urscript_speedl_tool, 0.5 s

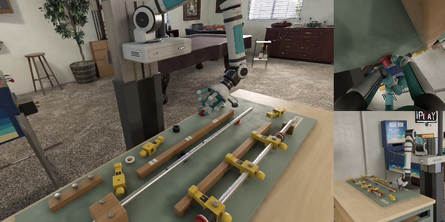R 154 412 767, -70 62 -36, -55 -79 -28, 39, tips 0 28 99, 17 -5 150, 16 22 108, -16 22 108, -18 -4 150. Base. Camera 452, -3 47 88, 100 6 0

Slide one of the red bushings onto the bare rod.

speedl(in_tool([0.015, 0.030, -0.051, 0.19, 0.01, -0.04]), a=5)
rq_move(193)
set_thumb([0.000, 0.000, 0.000])
set_index([0.000, 0.000, 0.000])
set_middle([0.000, 0.000, 0.000])
set_ring([0.000, 0.000, 0.000])
set_little([0.000, 0.000, 0.000])
set_base([0.000, 0.000, 0.000])
